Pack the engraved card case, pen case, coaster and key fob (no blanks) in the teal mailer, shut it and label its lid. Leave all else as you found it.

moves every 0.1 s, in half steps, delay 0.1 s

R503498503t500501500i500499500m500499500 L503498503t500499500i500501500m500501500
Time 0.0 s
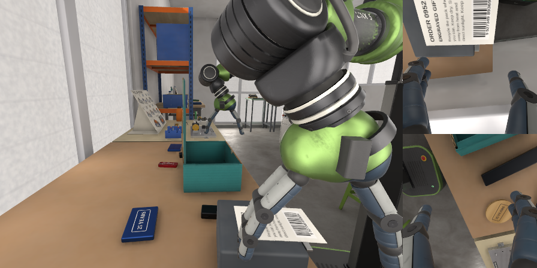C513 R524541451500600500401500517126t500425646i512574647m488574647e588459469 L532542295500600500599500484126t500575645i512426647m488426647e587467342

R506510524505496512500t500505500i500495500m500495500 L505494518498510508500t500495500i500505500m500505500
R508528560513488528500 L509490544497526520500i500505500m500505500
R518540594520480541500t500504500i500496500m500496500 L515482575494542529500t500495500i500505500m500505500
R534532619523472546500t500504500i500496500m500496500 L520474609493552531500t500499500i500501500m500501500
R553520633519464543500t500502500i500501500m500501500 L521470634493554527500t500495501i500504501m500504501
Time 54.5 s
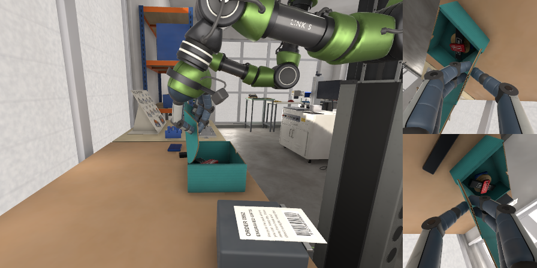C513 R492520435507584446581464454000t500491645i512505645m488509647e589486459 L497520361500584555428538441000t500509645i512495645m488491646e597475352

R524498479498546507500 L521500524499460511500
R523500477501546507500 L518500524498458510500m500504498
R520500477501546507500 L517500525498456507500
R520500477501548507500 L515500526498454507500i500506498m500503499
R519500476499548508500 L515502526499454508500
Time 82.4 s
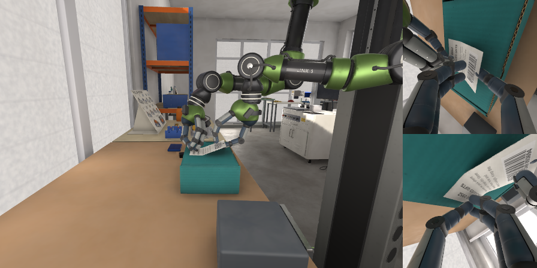C513 R493542397501574433577457453000t500497645i512507647m488505646e587486455 L516539397443582500582557501016t500518646i512485647m488485647e613482368

L506498500500500482500t500501500
Lt500500499
hold
hold
Lt500500501
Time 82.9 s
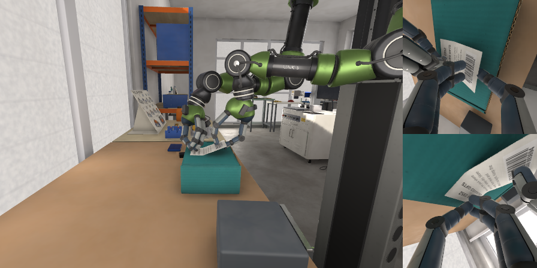C513 R493542397501574433577457453000t500497645i512507647m488505646e587486455 L517539397453588499588547501015t500517645i512485647m488485647e609480369

hold
L504498499
L506500500
L510500499
L513500499
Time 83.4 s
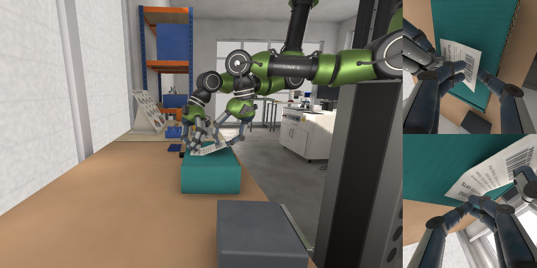C513 R493542397501574433577457453000t500497645i512506647m488505646e587486455 L517539397453588499588547501014t500516646i512485647m488485647e610480369

L518498500
L524498500
L524498500
L517500498t500499500
hold
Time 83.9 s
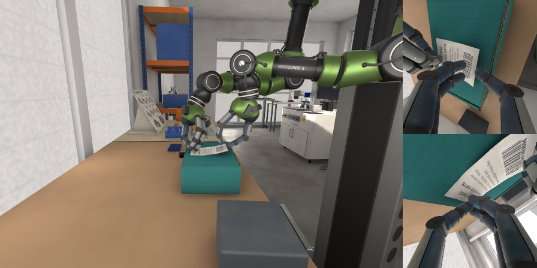C513 R493542397501574433577457453000t500497645i512506647m488505646e587486455 L521539397453588499588547501015t500517646i512485647m488485647e613482368

hold
hold
hold
hold
hold
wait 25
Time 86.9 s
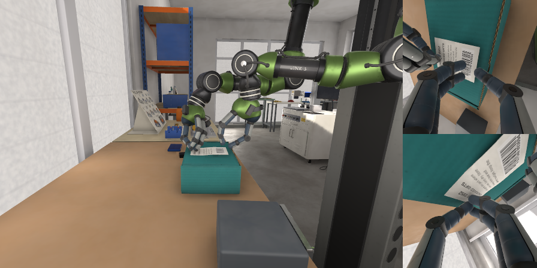C513 R493542397501574433577457453000t500497645i512506647m488505646e587486455 L521539397453588499588547501014t500516646i512485647m488485647e614482368

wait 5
R517502501 L514494485500500516500t500508500i500493500m500493500
R532502503 L523490469500500530500t500514500i500486500m500486500
R554504503 L532484448499500541500
R571504502 L531480433500500545500
R578506501 L525476414499500544500
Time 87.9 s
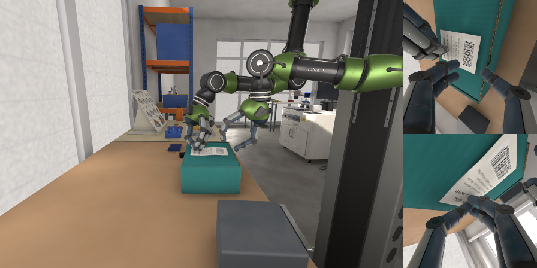C513 R500542397501574433577457453000t500496645i512505646m488505646e593486457 L524537390437577499577563501039t500529646i512473647m488473647e628486362

R579506499 L519476398499500541500
R578506498 L514476383498500540500
R573504495 L512478377499500538500
R555502478 L513478376499498538500
R528502462 L513478385499498535500
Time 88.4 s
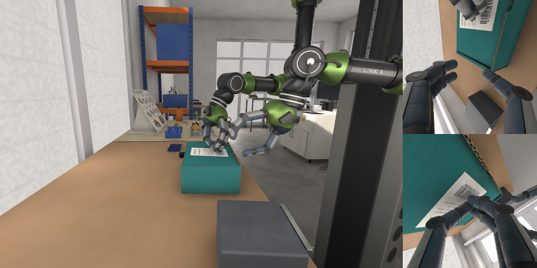C513 R514543396500574433577457453000t500496645i512505646m488505646e605486463 L527532366417556500556583501041t500530646i512471647m488471647e649486357

R484500461 L511484418498498525500
R445500474 L504492456
R420498488
R409498497
R408498504
